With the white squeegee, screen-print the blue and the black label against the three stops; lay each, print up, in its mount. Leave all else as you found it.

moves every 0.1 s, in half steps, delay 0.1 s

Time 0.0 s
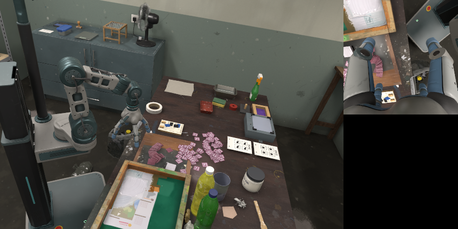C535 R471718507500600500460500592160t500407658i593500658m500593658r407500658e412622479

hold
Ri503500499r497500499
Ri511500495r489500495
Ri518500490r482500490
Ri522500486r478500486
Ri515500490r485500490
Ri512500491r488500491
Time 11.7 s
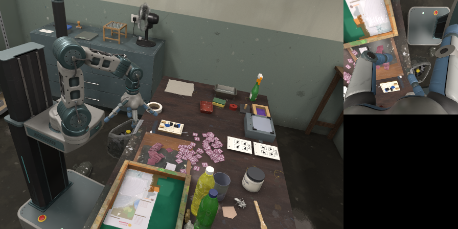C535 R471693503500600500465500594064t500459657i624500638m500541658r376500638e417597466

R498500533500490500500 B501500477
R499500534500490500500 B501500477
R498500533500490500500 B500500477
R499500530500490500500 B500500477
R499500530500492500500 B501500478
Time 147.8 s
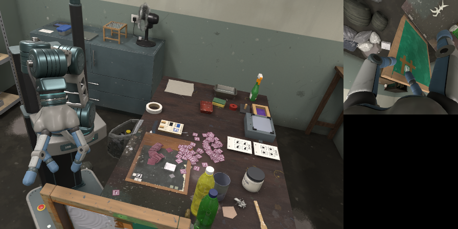C535 R445631365519588457596473489040t500471657i618500643m500530657r378500640e420598453

R538570600506468513500t500511496i500500501m500485494r501500501
R539570602506468513500t500513494i497500503m500480490r504500503
R538572600505468514500t500498501i502500499m500501501r498500498
R539570602505468514500t500490505i504500497m500512506
R539570602506468513500
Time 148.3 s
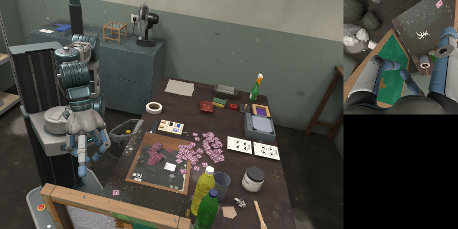C535 R455651391522592466597483517013t500482654i621500641m500514651r379500641e428597480

R538572598506466513500
R539572599505466511500
R540570601505466511500
R539570602506468513500
R539570599506468513500
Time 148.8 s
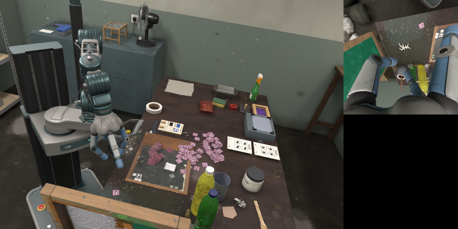C535 R465670418521595477588492546033t500473658i624500638m500526657r376500638e428597499

R539572599504466512500
R540576597504466512500
R539580592505466511500
R541586584506466513500
R539592578506464513500
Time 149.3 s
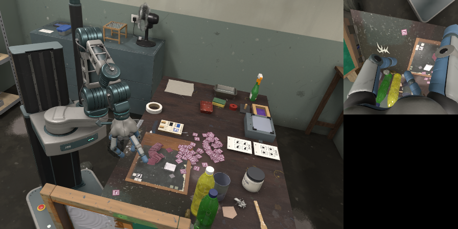C535 R475690444516598487571498571033t500473658i624500638m500526657r376500638e425597505

R539602568505464511500e553502464
R538608559505462511500
R536614548505462511500
R536616538505464511500
R534616532505466511500
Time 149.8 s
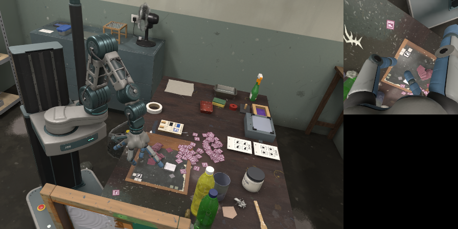C535 R485719460507600496543501590033t500473658i624500638m500526657r376500638e440599494

R532608529504468509500
R525586522505474507500
R517558515502484503500
R509528506501492502500
hold
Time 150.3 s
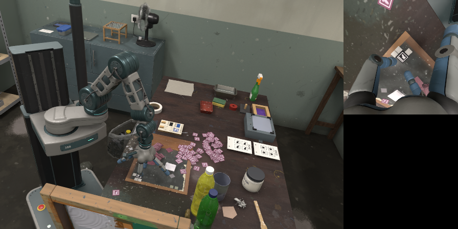C535 R491742467499600500521500598033t500473658i624500638m500526657r376500638e463611483

hold
hold
R484512499
R472524498501500497500
R476528497e504516488
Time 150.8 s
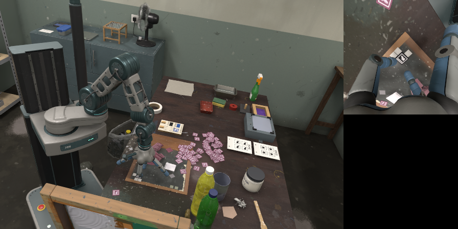C535 R489744467500600500520500598033t500473658i624500638m500526657r376500638e465612482

R489526498
R498516501
hold
hold
Rt500504500m500496500
